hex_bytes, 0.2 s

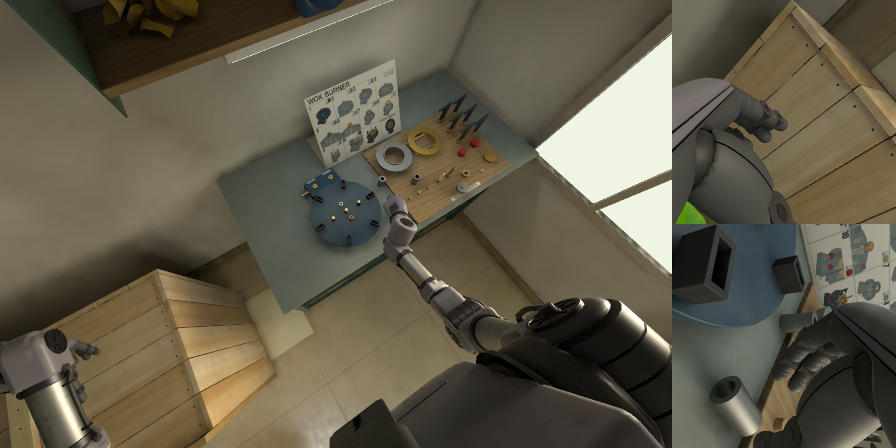R 248 884 403, 53 79 32, -51 0 86, 43, tips 15 18 124, 23 76 125, 5 75 126, -11 40 66, -27 38 59. L -577 651 -118, 10 81 -57, 56 -52 -65, 96, tips 15 12 123, 26 -105 124, 5 -106 125, -16 -106 122, -40 -102 103. Base. Camera 943, 0 93 36, 100 0 0

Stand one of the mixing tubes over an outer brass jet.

85B8048798008008008D7800800800800800800800800800800800800800800800800800800800800800000800800800800800800800800800800800800800800800800800800
